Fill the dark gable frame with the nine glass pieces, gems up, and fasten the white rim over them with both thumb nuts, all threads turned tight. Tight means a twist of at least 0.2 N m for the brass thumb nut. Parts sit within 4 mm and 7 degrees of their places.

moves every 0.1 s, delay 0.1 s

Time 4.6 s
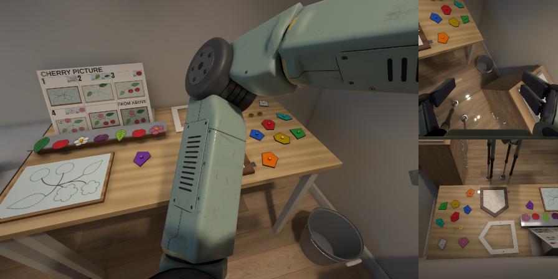C541 R585543281543579544590466473120e506528319

hold
R496502505
R490505513500498501500
R482508523500497503500
R476511530500496504500e464506506
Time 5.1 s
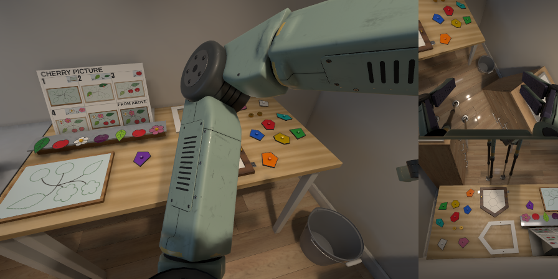C541 R582544284542579545591467475120e504530320

R471513537500495504500e456510507
R467514540501495504500e450509503
R467515542501495505500e450511501
R467515542501494505500e448507495
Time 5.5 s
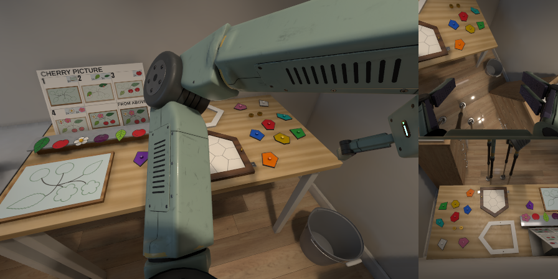C541 R570549300534581548594472480120e487534323

R467516542501494505500e451508493
R466515542501494505500
R467515541501495505500e458511490
R466515543501495505500e458509486
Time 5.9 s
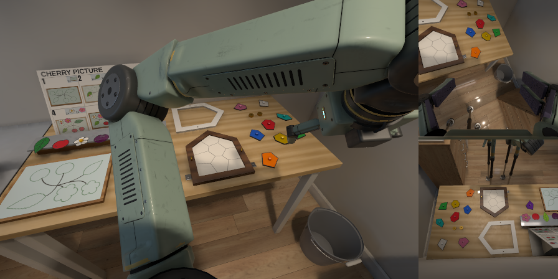C541 R556556317525582551597479487120e467538321

R466515543502494505500
R467514541502494504500
R468515541502494504500e468506483
R467515542502494504500e470503481
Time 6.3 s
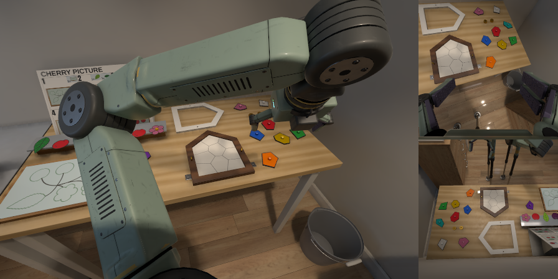C541 R542562335515583554599485495120e452544316

R466515542502494505500
R466515542502495504500
R467514541502495504500
R468514541503495504500
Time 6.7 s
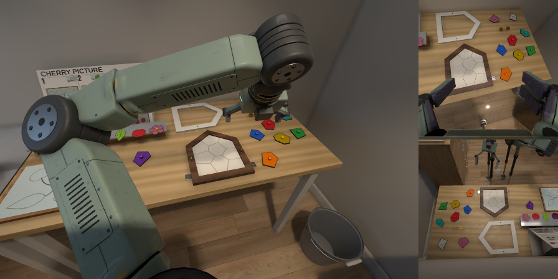C541 R528569352506582556600491502120e441547310

R468515542503495504500
R467515542503494504500e489513496
R470513538503495504500
R476511532503496503500
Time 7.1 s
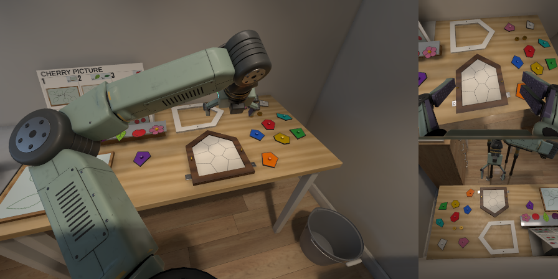C541 R515575369497581559599497510120e435552307

R482508525502497502500
R488505516502498502500
R493503509
hold
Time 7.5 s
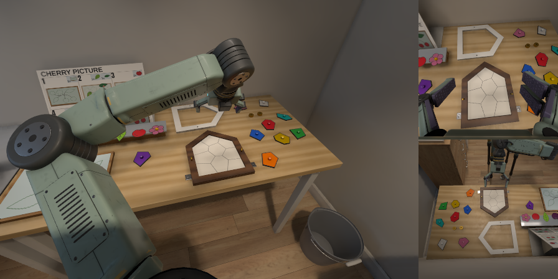C541 R507578378492579561599500513120e433554307

R500500501
hold
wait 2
R505494498500500499460
R512490494500500499460
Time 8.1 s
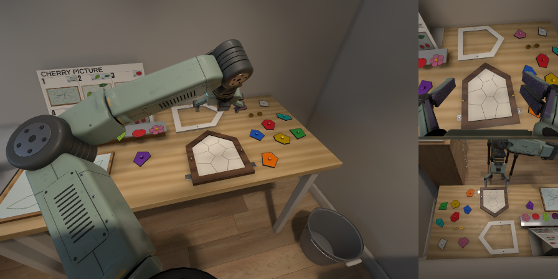C541 R507578379492579561599500513120e433555306

R526492487499501498460
R538500481499503496460
R548506477499504494460
R551510475499505493460
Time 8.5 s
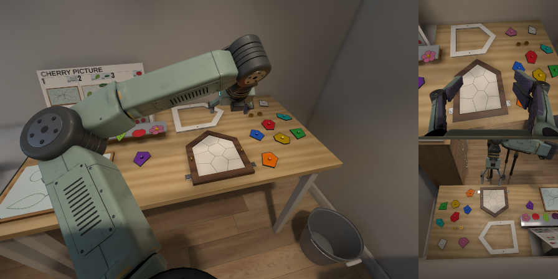C541 R519576373497579561599496511094e437552310

R550515475499505492460e520510519
R547521477499506492460
R545528479499506491461
R542533480499506491500
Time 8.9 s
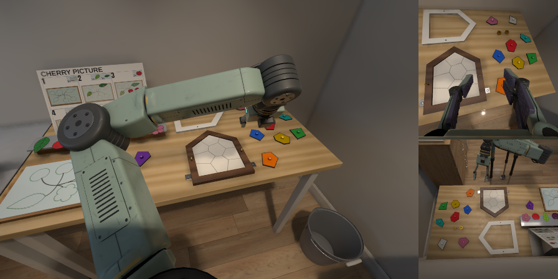C541 R540583363510580560599485503057e445555317

R534540483499506492500
R527546486500506492500
R520549490500505492500
R513546494500504494500
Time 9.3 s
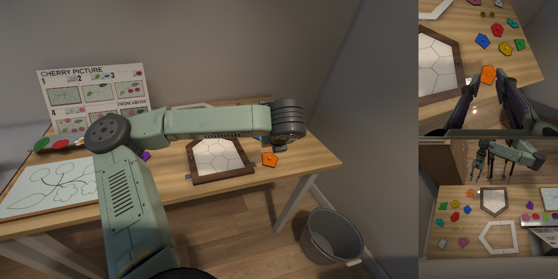C541 R553601356524578558596474496032e449565322

R506537497500503496500
R503528498500502497500
R500516500500501498500
R500509500
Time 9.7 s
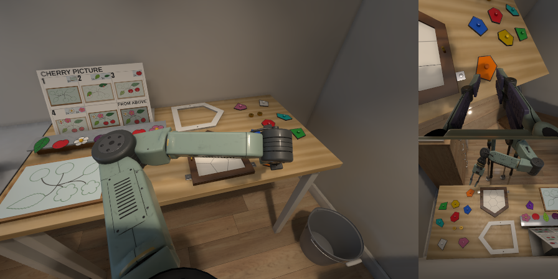C541 R556615355530576557595468492032e448576323

R500504500
R500501500
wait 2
R502500505496501503500
R504501511492503507500
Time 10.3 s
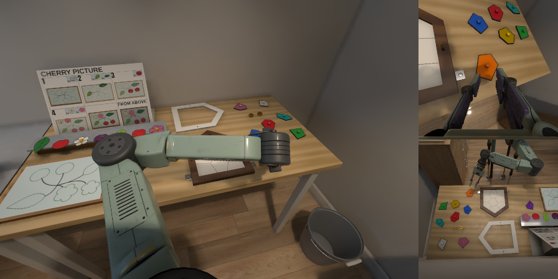C541 R556616355531576557594468492032e447578322

R506501515488505510500
R507501516485506513500
R507501517482508515500
R507502517480509515500
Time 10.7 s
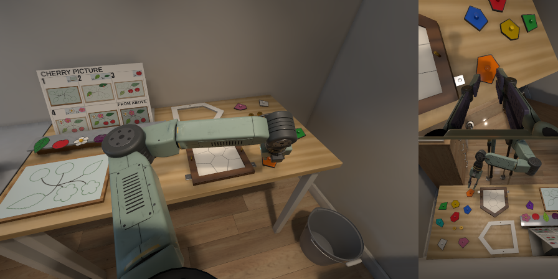C541 R558617361523588542597479490032e455573326

R507505516479509514500
R507508514480508513500
R505513510483507511500
R502517506488505507500
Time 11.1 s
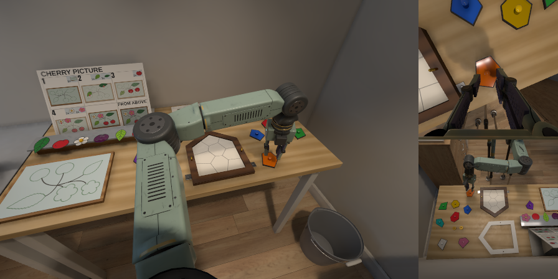C541 R561619367507599512598496481032e472570332

R500516503493503504500
R500513501498501502475
R500507500
hold
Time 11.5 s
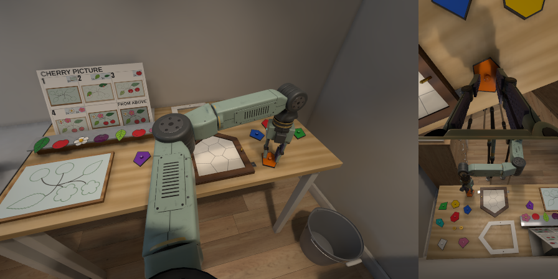C541 R562625369500600499597500476030e479572334

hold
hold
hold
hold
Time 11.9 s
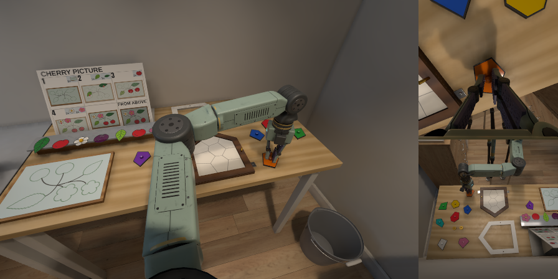C541 R562626369499600500597500477014e479572334

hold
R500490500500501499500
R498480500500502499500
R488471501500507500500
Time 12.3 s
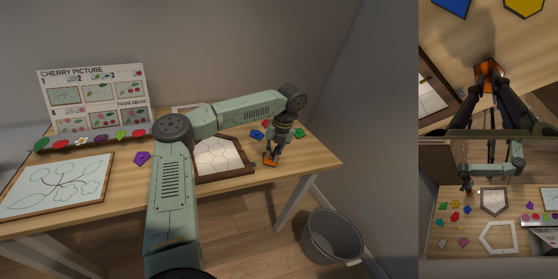C541 R562623369500600500597500476013e479572334

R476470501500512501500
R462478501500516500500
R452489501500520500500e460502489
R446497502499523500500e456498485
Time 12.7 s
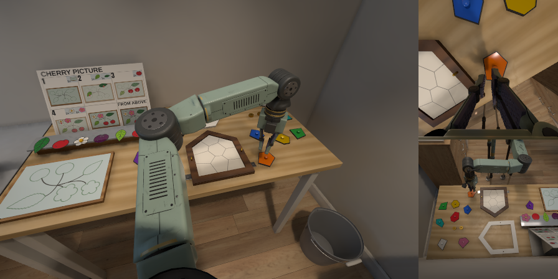C541 R550613369500600501591500458009e471567332

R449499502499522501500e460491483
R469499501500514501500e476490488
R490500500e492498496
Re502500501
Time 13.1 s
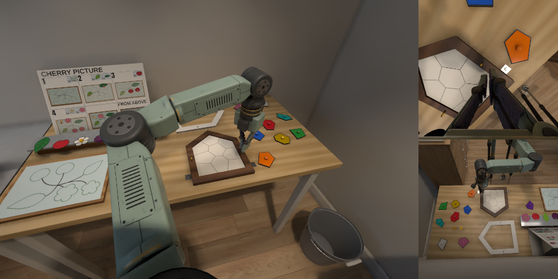C541 R533612370500600501577500437003e456565326

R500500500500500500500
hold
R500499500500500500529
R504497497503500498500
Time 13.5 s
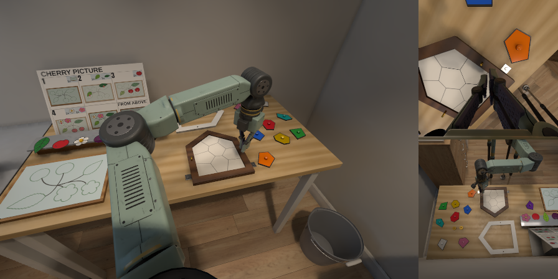C541 R533612370500600501577500436003e455565325

R509494492508500496500
R514495487514501493500
R519497484518502491500
R522500482521502489500
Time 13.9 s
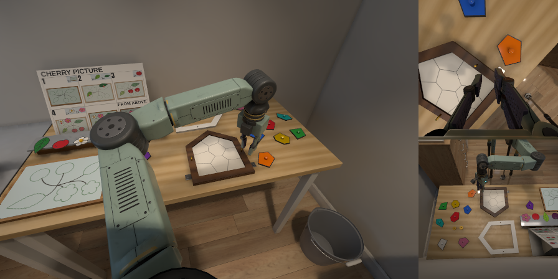C541 R538611366507599515577504436030e452564324

R523500480523502488500
R521503481523502489500
R520507482521502489500
R515510488516501491500
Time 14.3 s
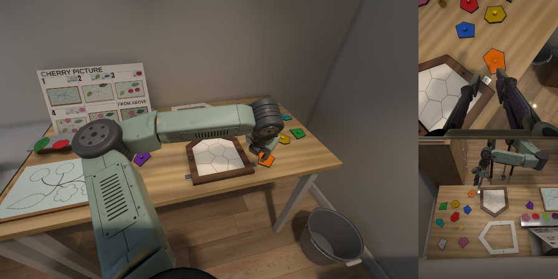C541 R547611358522586545576514437032e444566319

R509511492511501494500
R504510496507501497500
R501507498503501498500
R500504500
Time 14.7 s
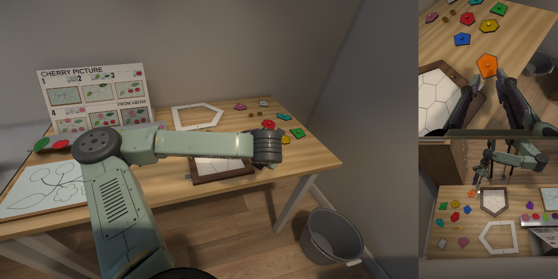C541 R550616355529577557577517438032e442571318

hold
hold
hold
R503500505496500502500
R506501511492500505500
